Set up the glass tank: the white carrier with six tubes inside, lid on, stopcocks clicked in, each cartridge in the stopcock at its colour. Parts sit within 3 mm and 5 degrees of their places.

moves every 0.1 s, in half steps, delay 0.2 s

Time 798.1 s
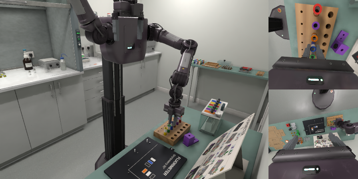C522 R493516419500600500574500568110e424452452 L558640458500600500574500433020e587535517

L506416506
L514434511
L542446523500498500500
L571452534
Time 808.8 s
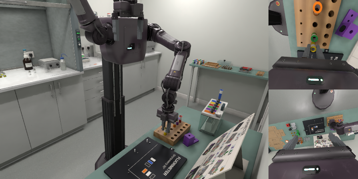C522 R493516419500600500574500568110e424452453 L546645445500600500574500433020e572538503

L502434504
L501414503e519450500
L504418505
L508434510
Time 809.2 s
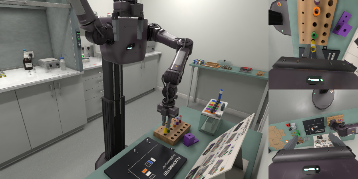C522 R493516419500600500574500568110e424452453 L546631445500600500574500433020e577530505

L534448522
L562454533500498500500
L582460543e550466547
L590464549500498500500e548452550
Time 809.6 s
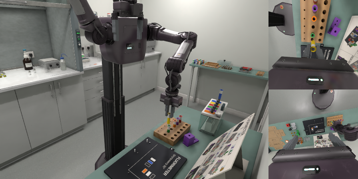C522 R493516419500600500574500568110e424452453 L553619449500600500574500433020e584523510

L592468550500498500500e545454555
L590472549500498500500
L590474549500498500500
L592474550
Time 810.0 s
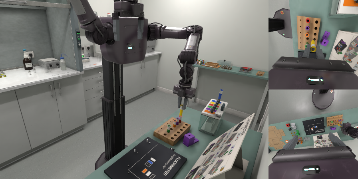C522 R493516419500600500574500568110e424452452 L574612459500600500575500434020e595514524

L593474548500498500500
L593476548500496500500
L594478549501496498500e514480548
L592478550
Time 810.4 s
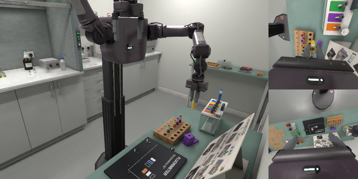C522 R493516419500600500574500568110e424452452 L594606469500600499577500436020e601510538

L592476550500498500500
L592478550
L593480548500498500500
L591480547501496498500
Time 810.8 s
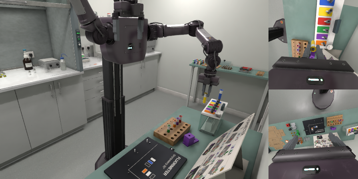C522 R493516419500600500574500568110e424452453 L615602480500600500578500437020e603507549

L588482548e500490514
L582488543e499492504
L560494532500498500500
L536502521
